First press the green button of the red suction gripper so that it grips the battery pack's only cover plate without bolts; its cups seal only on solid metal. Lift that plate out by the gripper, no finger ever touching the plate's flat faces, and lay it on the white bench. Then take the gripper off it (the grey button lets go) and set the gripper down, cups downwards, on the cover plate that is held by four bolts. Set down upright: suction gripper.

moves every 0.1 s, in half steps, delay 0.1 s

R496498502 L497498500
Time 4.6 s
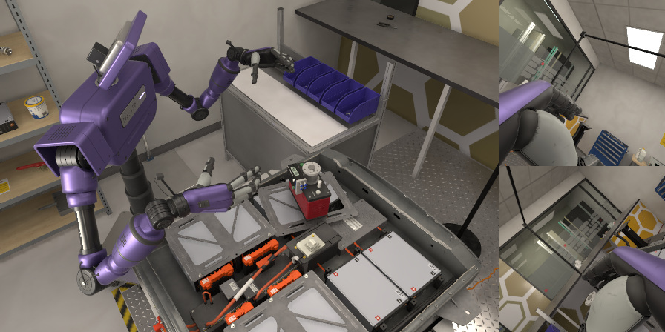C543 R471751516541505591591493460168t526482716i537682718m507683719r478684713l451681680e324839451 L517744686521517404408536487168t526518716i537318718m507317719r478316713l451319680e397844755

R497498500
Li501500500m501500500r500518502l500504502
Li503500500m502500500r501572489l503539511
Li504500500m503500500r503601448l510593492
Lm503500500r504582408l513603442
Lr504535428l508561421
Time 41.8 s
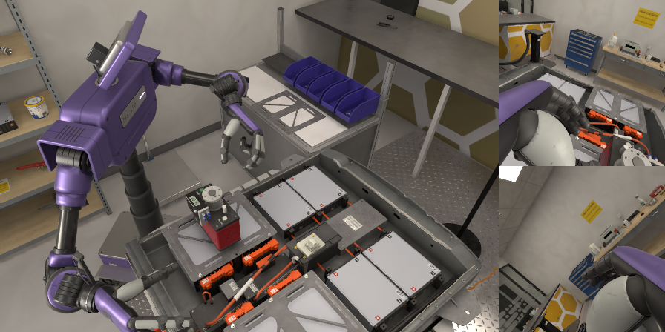C543 R436751382593505535535493407168t526481716i537682718m507683719r478684713l451681680e289836449 L474758530468567433407491535070t526466717i542370719m511369719r483430615l463432604e467767698

L500504500
hold
hold
hold
hold
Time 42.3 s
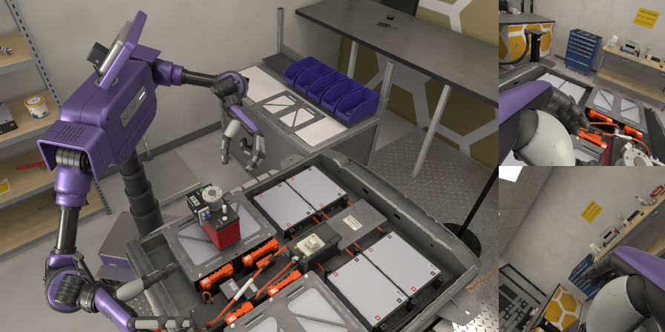C543 R436751382593505535536493407168t526481716i537682718m507683719r478684713l451681680e289836449 L474759530468567433407491535070t526466717i542370719m511369719r483430615l463432604e467768698

hold
L497498500
hold
hold
hold
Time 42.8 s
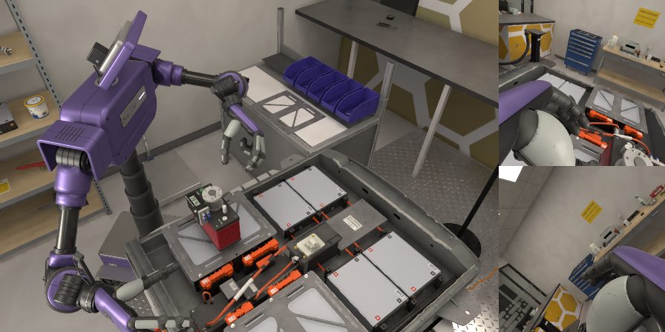C543 R436751382593505535536493407168t526481716i537682718m507683719r478684713l451681680e289836449 L474759530468567433407491535070t526466717i542370719m511369719r483430615l463432604e467768698

done
